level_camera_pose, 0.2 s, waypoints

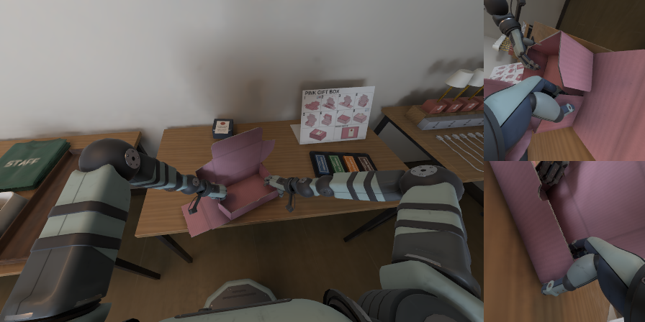R 143 678 405, -2 98 19, -76 -14 63, 74, tips 13 -4 104, 18 82 105, 3 83 105, -10 84 102. L -100 683 367, -8 97 24, -99 -4 -14, 0, tips 12 -33 103, 18 -43 104, 4 -41 104, -10 -45 100. Base. Camera 1518, 0 76 65, 100 0 0
R536670351498598519424486563074t500500500i500500500m500500500r500500500 L475671342492597524401496486000t500500500i500500500m500500500r500500500 B500500500

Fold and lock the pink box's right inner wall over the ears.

R538670353493599515415486551063t500509501i499495501m500497500r500496500 L475672342492597523401495486000t500474486i499516492m501510494r500499500
